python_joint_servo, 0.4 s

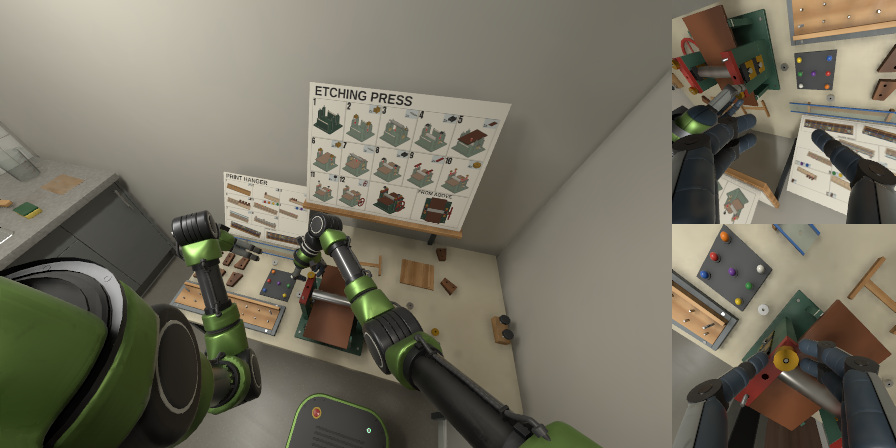R joints -40 37 56 40 -96 88, 491 218 1054, 0 0 -100, 71 -70 0, 33, tips 0 -26 146, 12 25 147, -12 25 146. L joints 35 4 126 0 -100 -128, 458 402 1174, 32 -40 -86, 24 91 -34, 60, tips 0 39 145, 12 -38 146, -12 -37 146. Torso joints 832. Base. Camera 109 23 1833, 62 17 -77, 26 -97 0
right.servo_j([-0.702, 0.645, 0.983, 0.695, -1.670, 1.537])
right.gripper.move(0.033)
right.move_thumb(0.000, -0.026, 0.146)
right.move_index(0.012, 0.025, 0.147)
right.move_middle(-0.012, 0.025, 0.146)
left.servo_j([0.617, 0.067, 2.194, 0.002, -1.751, -2.230])
left.gripper.move(0.060)
left.move_thumb(0.000, 0.039, 0.145)
left.move_index(0.012, -0.038, 0.146)
left.move_middle(-0.012, -0.037, 0.146)
torso.move(0.832)
base.move(0.000, 0.000, 0.000)

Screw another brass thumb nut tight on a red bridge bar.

right.servo_j([-0.702, 0.646, 0.983, 0.695, -1.668, 1.541])
right.gripper.move(0.029)
right.move_thumb(0.000, -0.021, 0.146)
right.move_index(0.012, 0.020, 0.147)
right.move_middle(-0.012, 0.021, 0.146)
